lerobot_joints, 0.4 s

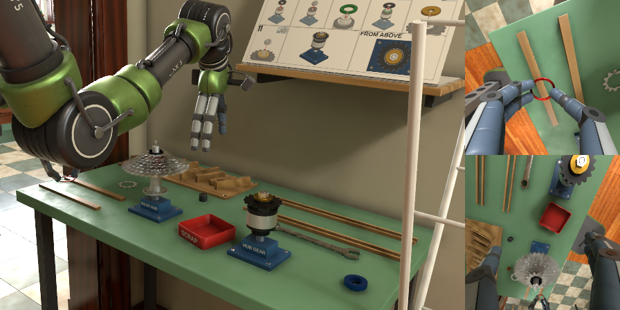R joints -23 21 99 10 -81 167, 584 12 200, 0 0 -100, -79 -61 0, 126, tips 0 -75 146, 12 74 147, -12 74 147. L joints 30 -18 117 25 -67 139, 384 347 50, 0 0 -100, 99 -12 0, 24, tips 0 20 145, 12 -21 146, -12 -21 146. Torso joints 733. Base. Camera 50 -757 435, 58 76 -28, 80 -60 5
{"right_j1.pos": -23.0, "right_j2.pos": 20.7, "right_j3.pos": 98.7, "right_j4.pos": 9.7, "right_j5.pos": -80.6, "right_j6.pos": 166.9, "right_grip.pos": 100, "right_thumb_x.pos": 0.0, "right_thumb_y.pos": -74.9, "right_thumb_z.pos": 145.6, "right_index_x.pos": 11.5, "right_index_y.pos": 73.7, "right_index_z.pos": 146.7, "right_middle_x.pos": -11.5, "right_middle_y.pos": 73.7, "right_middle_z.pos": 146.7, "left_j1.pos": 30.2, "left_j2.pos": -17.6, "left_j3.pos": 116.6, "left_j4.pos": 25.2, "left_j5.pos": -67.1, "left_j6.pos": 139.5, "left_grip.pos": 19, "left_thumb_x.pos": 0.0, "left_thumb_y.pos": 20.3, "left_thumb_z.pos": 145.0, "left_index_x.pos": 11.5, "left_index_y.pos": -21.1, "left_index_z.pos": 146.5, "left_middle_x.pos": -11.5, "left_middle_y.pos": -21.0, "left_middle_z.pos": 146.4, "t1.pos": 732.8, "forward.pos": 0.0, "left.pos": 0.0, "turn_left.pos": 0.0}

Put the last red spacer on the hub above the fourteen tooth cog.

{"right_j1.pos": -23.0, "right_j2.pos": 20.7, "right_j3.pos": 98.7, "right_j4.pos": 9.7, "right_j5.pos": -80.5, "right_j6.pos": 166.9, "right_grip.pos": 100, "right_thumb_x.pos": 0.0, "right_thumb_y.pos": -74.8, "right_thumb_z.pos": 145.6, "right_index_x.pos": 11.5, "right_index_y.pos": 73.6, "right_index_z.pos": 146.8, "right_middle_x.pos": -11.5, "right_middle_y.pos": 73.6, "right_middle_z.pos": 146.8, "left_j1.pos": 15.7, "left_j2.pos": -13.4, "left_j3.pos": 123.2, "left_j4.pos": 22.3, "left_j5.pos": -74.4, "left_j6.pos": 146.3, "left_grip.pos": 7, "left_thumb_x.pos": 0.0, "left_thumb_y.pos": 14.6, "left_thumb_z.pos": 143.3, "left_index_x.pos": 11.5, "left_index_y.pos": -16.0, "left_index_z.pos": 145.5, "left_middle_x.pos": -11.5, "left_middle_y.pos": -17.7, "left_middle_z.pos": 144.9, "t1.pos": 732.8, "forward.pos": 0.1, "left.pos": 0.1, "turn_left.pos": 0.0}
